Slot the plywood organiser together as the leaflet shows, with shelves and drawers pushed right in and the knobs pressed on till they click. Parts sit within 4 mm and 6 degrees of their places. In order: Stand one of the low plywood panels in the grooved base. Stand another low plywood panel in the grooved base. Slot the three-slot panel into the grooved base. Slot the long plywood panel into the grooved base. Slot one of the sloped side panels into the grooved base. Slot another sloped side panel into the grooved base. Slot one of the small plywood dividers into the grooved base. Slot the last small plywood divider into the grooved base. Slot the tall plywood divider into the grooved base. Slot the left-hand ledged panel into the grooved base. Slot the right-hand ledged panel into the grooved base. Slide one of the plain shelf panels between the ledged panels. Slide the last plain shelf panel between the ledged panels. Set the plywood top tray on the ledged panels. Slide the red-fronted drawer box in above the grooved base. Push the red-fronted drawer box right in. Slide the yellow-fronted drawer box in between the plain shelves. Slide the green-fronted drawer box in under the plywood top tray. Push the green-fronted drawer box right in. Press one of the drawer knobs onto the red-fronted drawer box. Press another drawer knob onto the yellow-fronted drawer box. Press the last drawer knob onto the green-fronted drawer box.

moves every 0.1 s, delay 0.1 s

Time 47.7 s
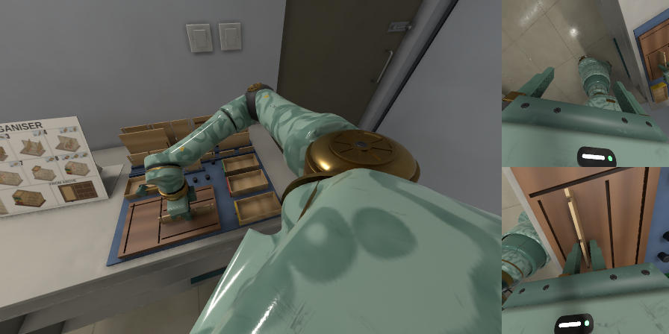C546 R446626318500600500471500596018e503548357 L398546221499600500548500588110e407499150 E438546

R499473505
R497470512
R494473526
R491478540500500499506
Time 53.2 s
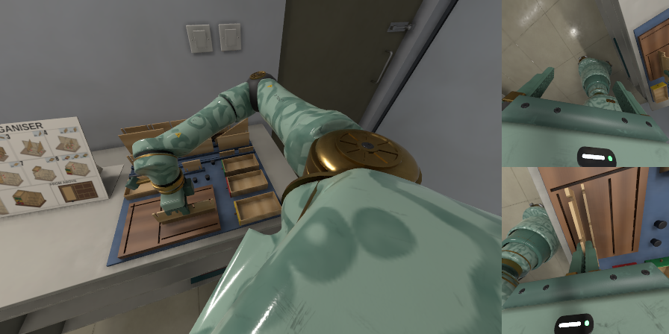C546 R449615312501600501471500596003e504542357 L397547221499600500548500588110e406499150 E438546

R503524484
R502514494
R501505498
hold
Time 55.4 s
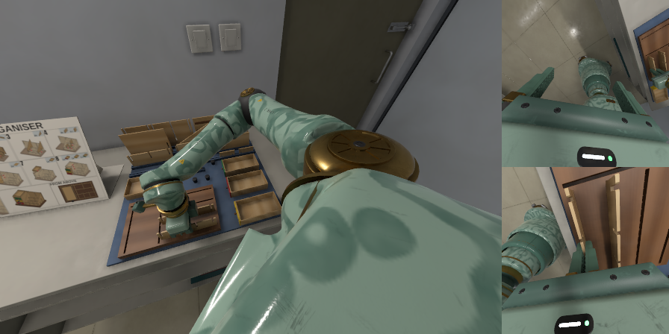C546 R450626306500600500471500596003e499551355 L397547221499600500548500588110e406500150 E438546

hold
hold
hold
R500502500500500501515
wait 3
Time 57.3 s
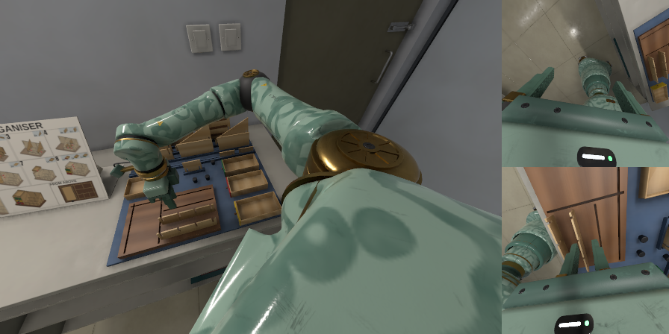C546 R436610322502600497471503596024e499541356 L397547221499600500548500588110e406499150 E438546

R479495527500500500500
R487497518
R494498509
R498499503
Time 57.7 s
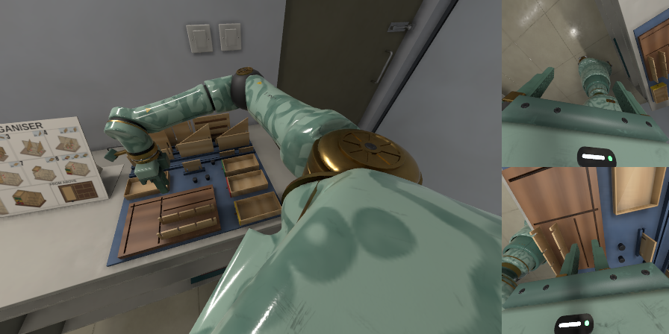C546 R429608333503600496471504595024e495539354 L397547221499600500548500588110e406499150 E438546

hold
hold
hold
B502499500
B507498501
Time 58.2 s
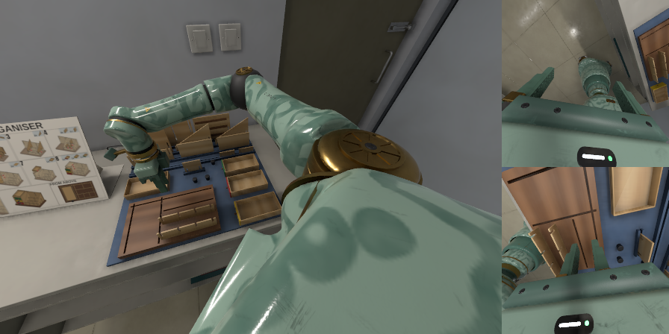C546 R428608333503600497471504596024e495539354 L397547221499600500548500588110e406499150 E438546

B512497501
B516495502
B520494502
B523493502
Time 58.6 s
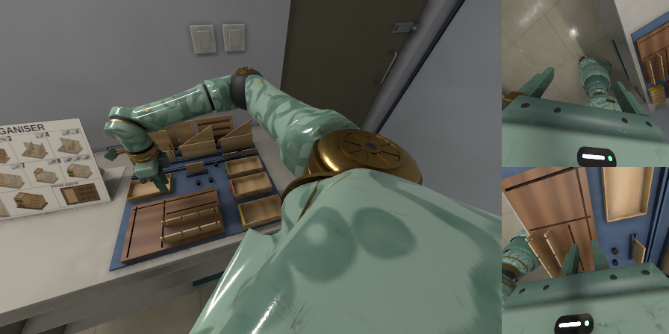C546 R428608333503600497471504596024e496539354 L397547221499600500548500588110e407500149 E438546

B524493502
B524493503
B523493503
B521494503
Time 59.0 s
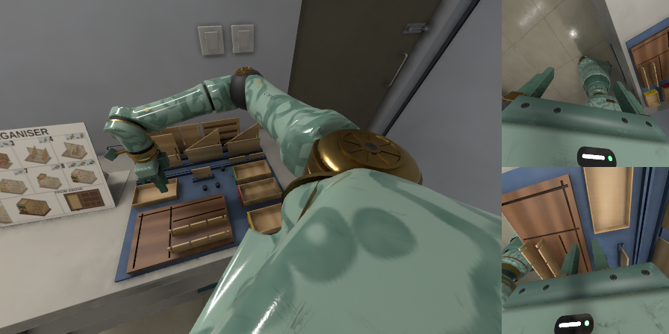C546 R428608333503600497471504596024e496539353 L397547221499600500548500588110e407499149 E438546

B518495502
B514496501
B510497501
hold
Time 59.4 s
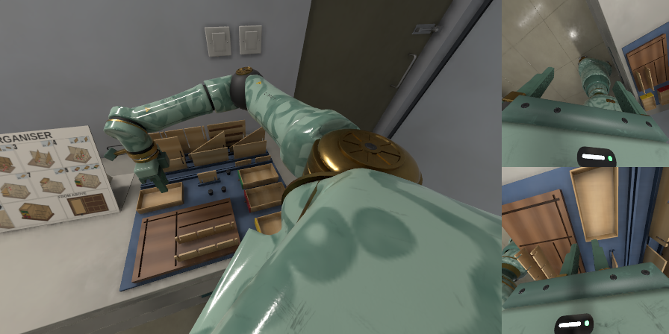C546 R428608333503600497471504596024e495539354 L398547221499600500548500588110e407499150 E438546

hold
hold
hold
hold
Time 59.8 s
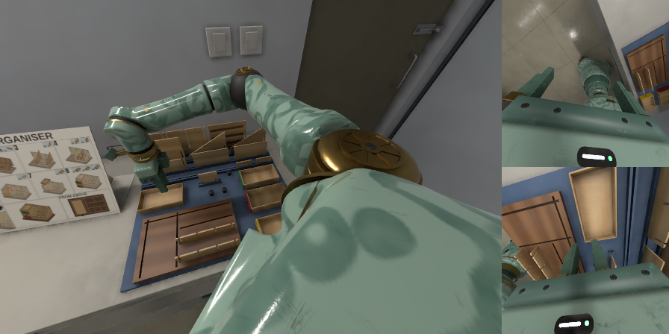C546 R428608333503600497471504596024e495539355 L397547221499600500548500588110e406500150 E438546

R495499508
R489498518
R482498532
R478498543
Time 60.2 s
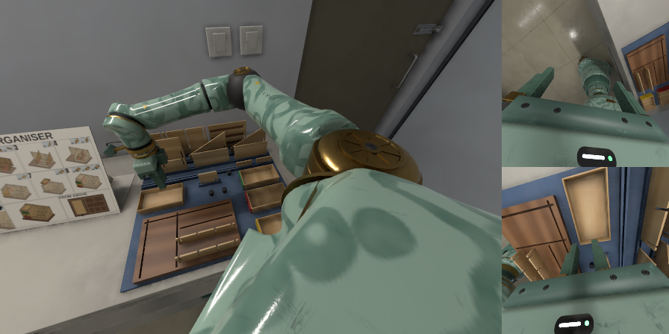C546 R426608336503600497471504595024e494539354 L397547221499600500548500588110e406499150 E438546

R477498549501500500500
R479499552
R482504551503501502500
R485510546504501504500
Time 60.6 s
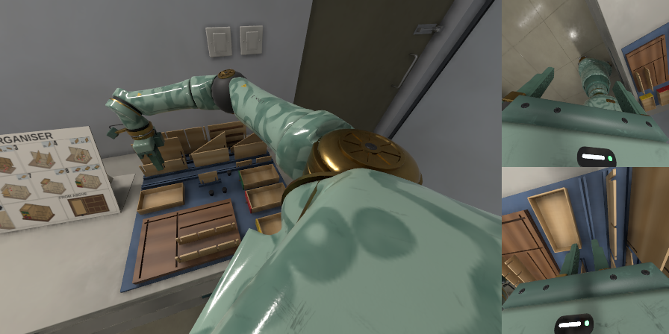C546 R416607359503600497471504596024e486539350 L397547221499600500548500588110e406499150 E438546

R490513532504501504500
R495512517
R498507506
hold
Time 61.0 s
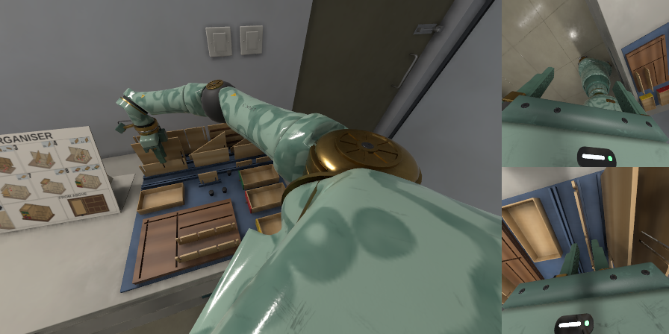C546 R413612370500600501472499596024e480543345 L397547221499600500548500588110e406499150 E438546

hold
hold
hold
R500505501
R500511502500501500500
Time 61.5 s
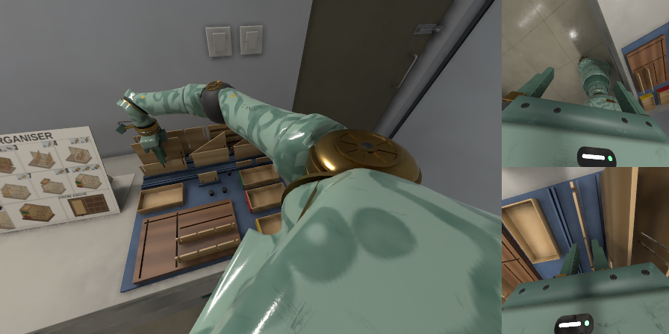C546 R413613370500600501472499596024e480543345 L397547221499600500548500588110e406499150 E438546

R500514501
R500513500
R500507500
hold
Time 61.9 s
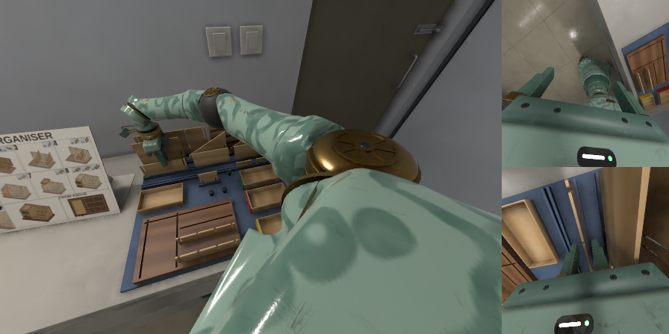C546 R413618371500600501473499596024e478546344 L397547221499600500548500588110e407499150 E438546

R500500500
R500500500500500500476
hold
hold
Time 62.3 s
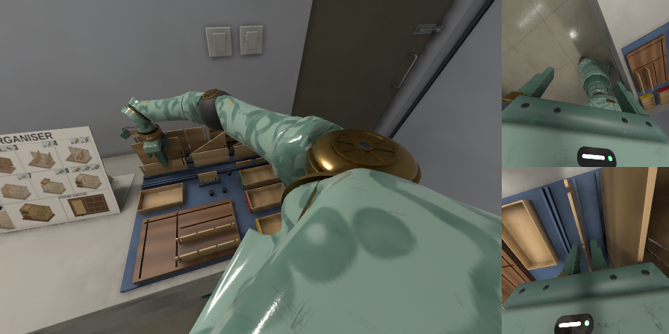C546 R413618371500600501473499596020e478547343 L397547221499600500548500588110e406499150 E438546

R501499500
hold
hold
hold
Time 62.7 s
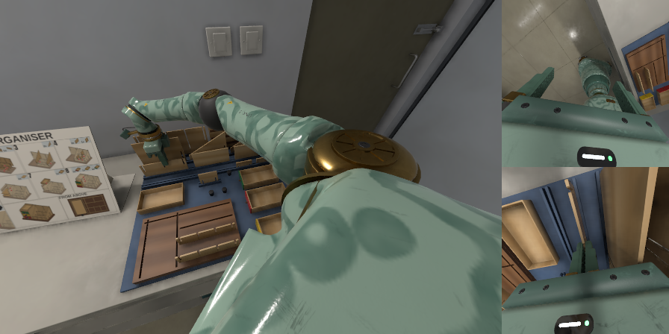C546 R413618371500600501473499596003e478547343 L397547221499600500548500588110e406499150 E438546

R500491500
R500483500
R501477499
R504474496
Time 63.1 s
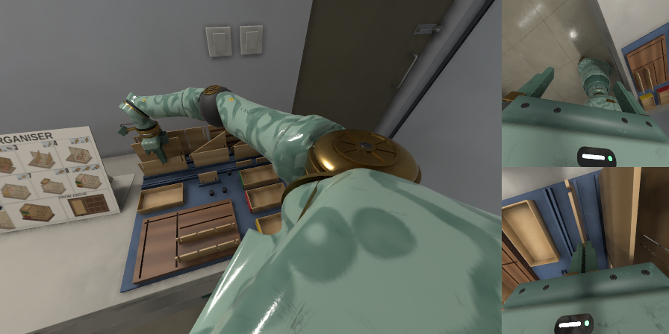C546 R413614371500600501473499596003e479545344 L397547221499600500548500588110e406499150 E438546

R512473486499500498500
R521473475498500496500
R529477466497500496500
R534482462497500496500
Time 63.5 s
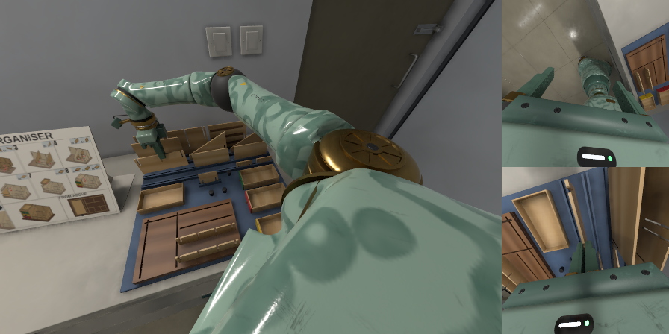C546 R418603364502600500473500596003e486537349 L397547221499600500548500588110e406500150 E438546

R537488460
R539493459
R539498460
R539502460
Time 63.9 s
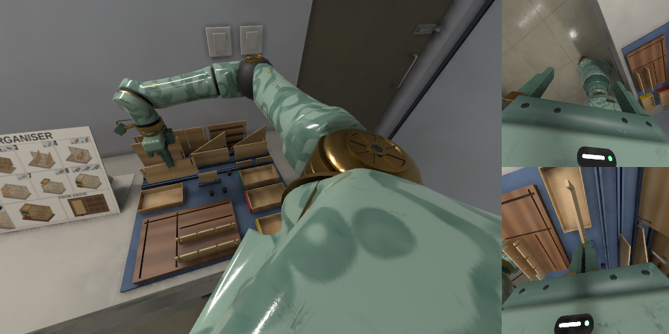C546 R433599347504600499473502596003e500533356 L397547221499600500548500588110e406500150 E438546

R539506460499500500500
R539509460499500501500
R537511461500501502500
R537513461500501502500
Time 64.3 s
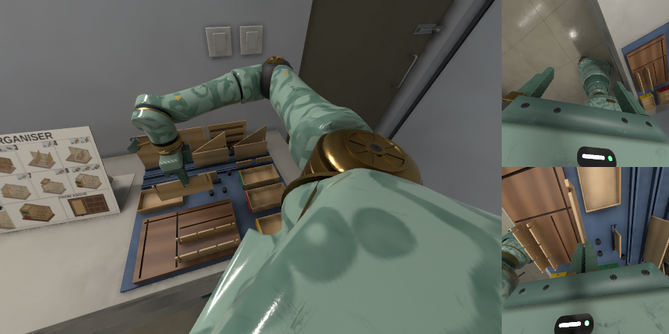C546 R449601331503600498473502596003e512535359 L397547221499600500548500588110e406500150 E438546

R535517463501500502500
R531519466501499502500
R521519476
R511516487
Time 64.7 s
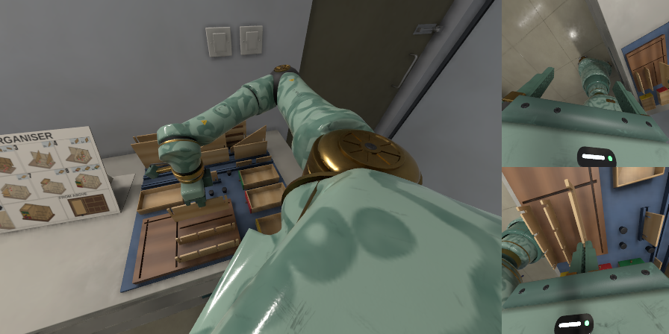C546 R461607317499600500473500596003e518539360 L397547221499600500548500588110e406500150 E438546

R504510495
R501504499
hold
hold
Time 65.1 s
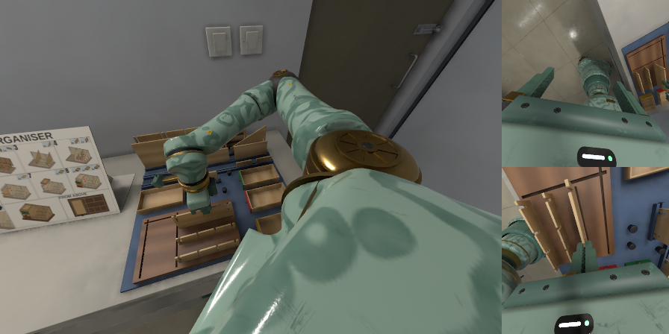C546 R464612314499600500472500596003e518542360 L397547221499600500548500588110e406499150 E438546

hold
R500500501
R500501501501500499500
R499501501502500498500
R499501501502500498500
R499502501
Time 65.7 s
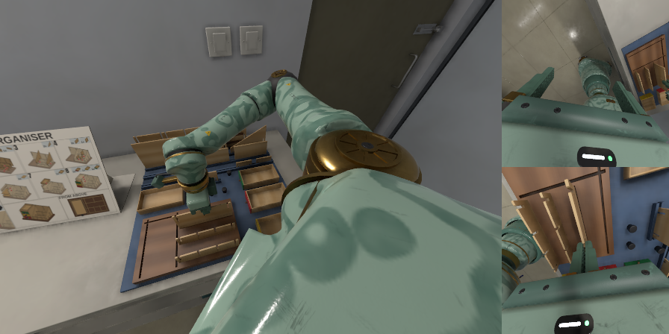C546 R463613315501600501473499596003e516542360 L397547221499600500548500588110e406499150 E438546

R500503500500500499500
R501502499
R501502499
R500502499
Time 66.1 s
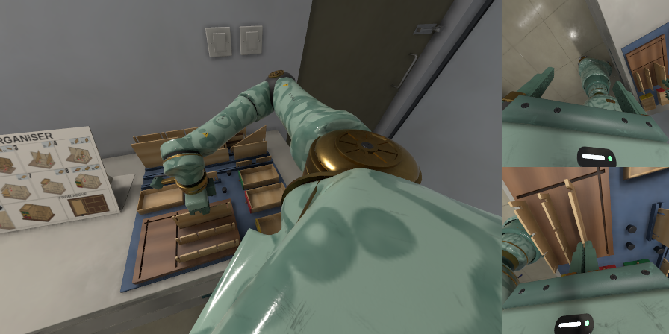C546 R463613315502600502473499596003e515542360 L397547221499600500548500588110e406499150 E438546

hold
R499502500500500500500
R498502500
R499502500499500501500
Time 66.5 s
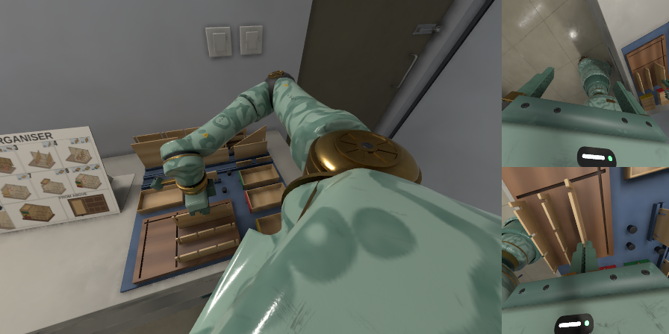C546 R463614315502600502473499596003e515542360 L397547221499600500548500588110e406500150 E438546

R499504500499500502500
R500505500
R500505500500500502500
R499505500
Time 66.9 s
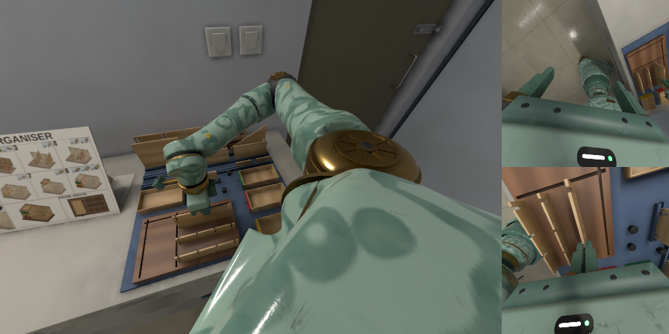C546 R463615315500600500473499596003e516543360 L397547221499600500548500588110e406500150 E438546

R500506500
hold
hold
hold
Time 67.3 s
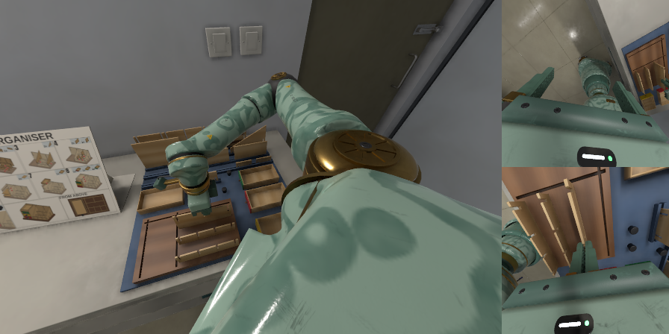C546 R463615315499600501473499596003e517543361 L397547221499600500548500588110e406500150 E438546

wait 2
R500502500
R500498500
R500493500
R500490500500500499500
R500493500
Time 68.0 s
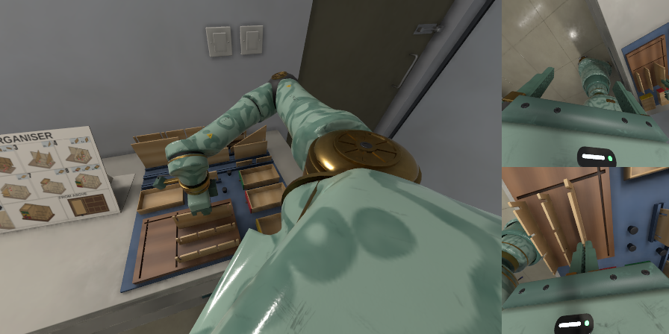C546 R464614315499600500473499596003e518543360 L398547221499600500548500588110e407499150 E438546

hold
hold
hold
R501499499
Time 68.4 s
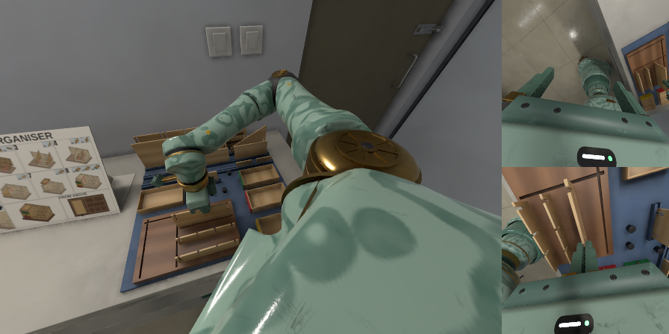C546 R463612315500600500473500596003e517542360 L397547221499600500548500588110e406499150 E438546

hold
hold
hold
R500500500500500499500
R500500500501500497500
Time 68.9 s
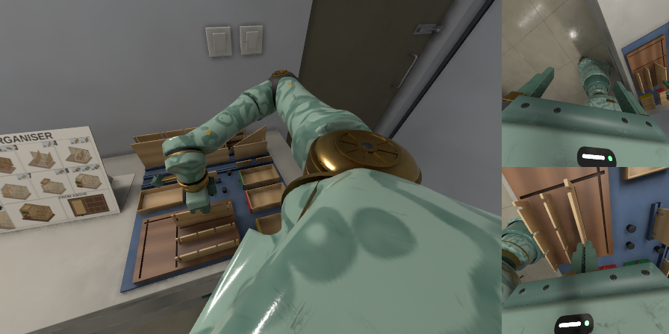C546 R463612315500600500473500596003e517542360 L397547221499600500548500588110e406499150 E438546

R501500500502500496500
R501500500502500496500
R500502500501500497500
R500503500
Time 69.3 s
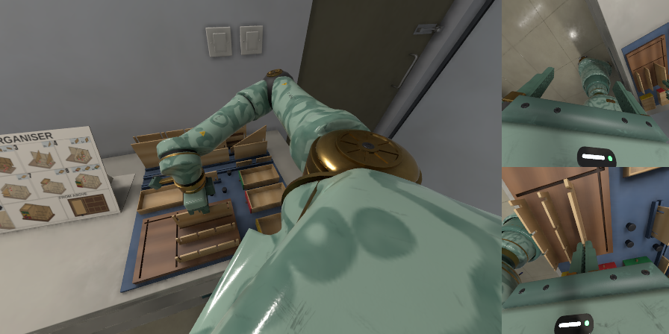C546 R463612315505600502473499596003e514542360 L397547221499600500548500588110e406499150 E438546

R501502499
R501501498
hold
R500501500
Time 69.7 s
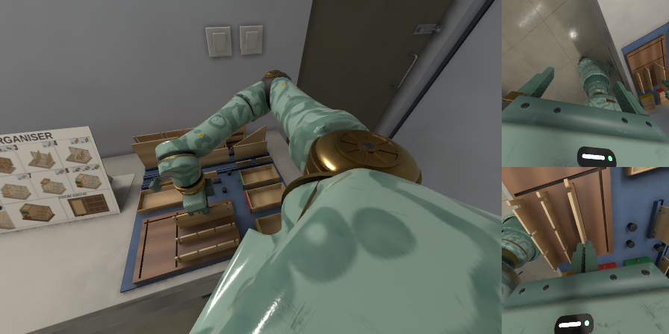C546 R463613314506600503473499596003e513542360 L397547221499600500548500588110e406499150 E438546

R499501500
R498501499500500501500
R499501499499500502500
R500502500499500502500
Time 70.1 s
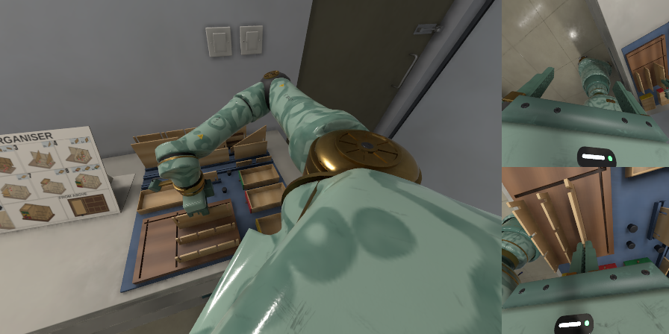C546 R463614314506600503473499596003e512542360 L397547221499600500548500588110e406499150 E438546

R501503500499500502500
R501503500
R501503500500500501500
R501503500
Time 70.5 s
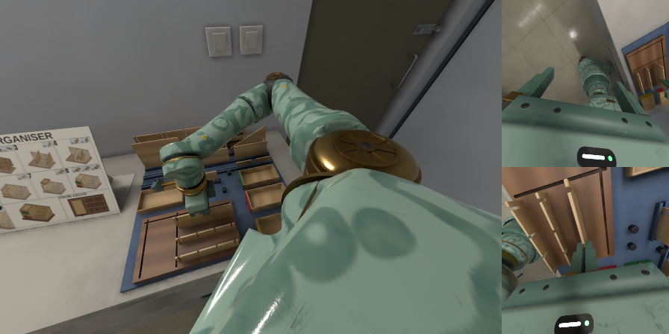C546 R463615314503600502473499596003e514543360 L397547221499600500548500588110e406499150 E438546

R501502500
hold
hold
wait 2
R501501500500500500515
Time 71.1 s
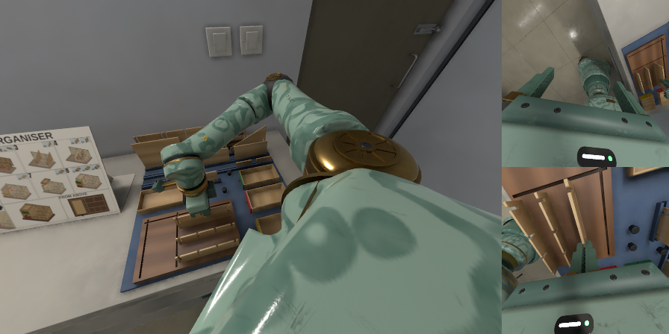C546 R463616315503600502473499596003e514544360 L397547221499600500548500588110e406500150 E438546

hold
hold
hold
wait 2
R500491500
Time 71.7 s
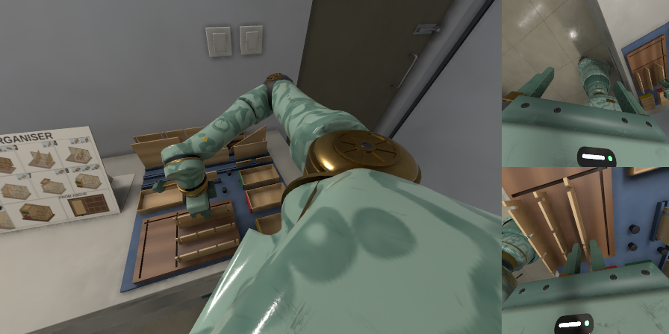C546 R464616315503600502473499596018e514544360 L397547221499600500548500588110e406499150 E438546

R500481503
R501474515500501500500
R502473530499502500500
R503476543499503500500
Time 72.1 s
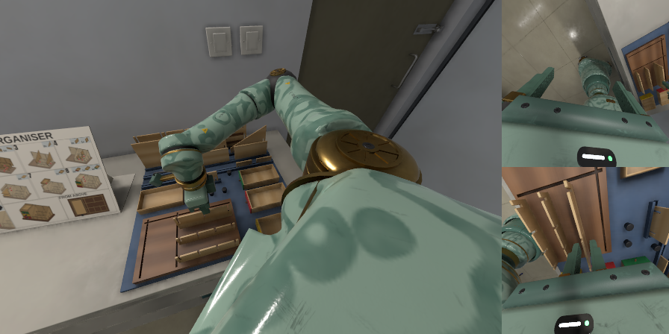C546 R464610317503600502473499596018e517540360 L397547221499600500548500588110e407499150 E438546

R504481549499503500506
R503485552499502499500
R503487553499502499500
R503488553499502499500
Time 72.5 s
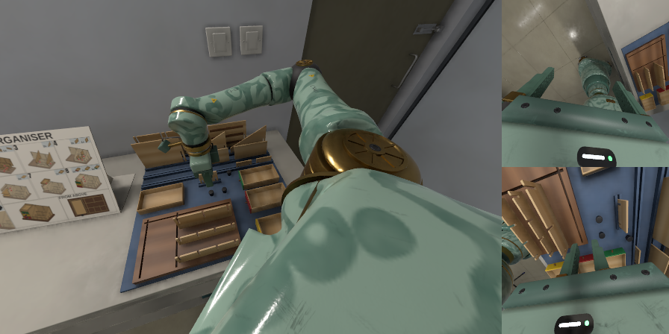C546 R465601337503600500477501597024e530537361 L397547221499600500548500588110e406500150 E438546

R502489551
R502492541
R501494528
R501497514500501499500
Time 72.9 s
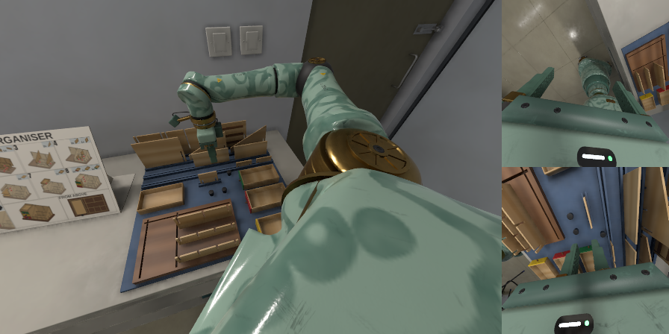C546 R466597357504600498478503598024e536535360 L397547221499600500548500588110e406500150 E438546

hold
R500500500501500500500
hold
hold
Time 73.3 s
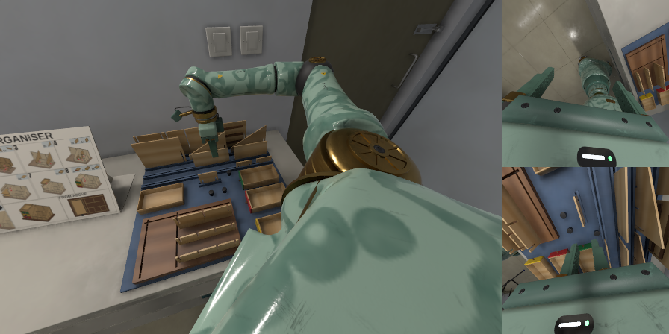C546 R466596361505600498479503598024e536535360 L397547221499600500548500588110e406499150 E438546

B500500501
B503502511
B507505527
B510508544
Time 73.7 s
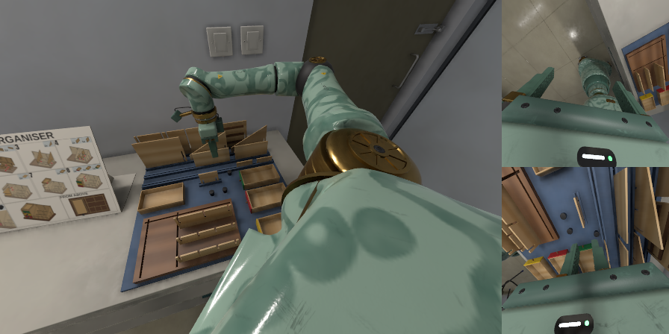C546 R466596361505600499479502598024e534535360 L397547221499600500548500588110e406499149 E438546

B513511557
B514511562
B513511559
B511509548
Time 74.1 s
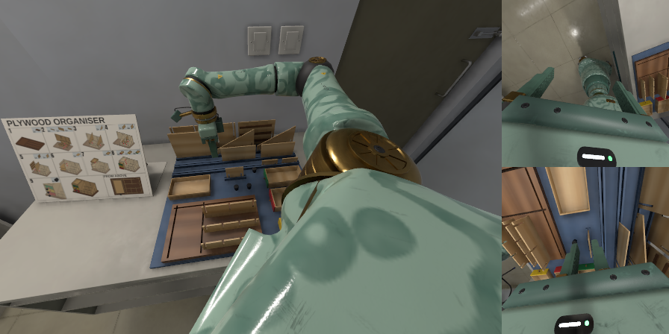C546 R466596361505600499479502598024e532535361 L397547221499600500548500588110e407499147 E438546

B507505530
hold
hold
hold
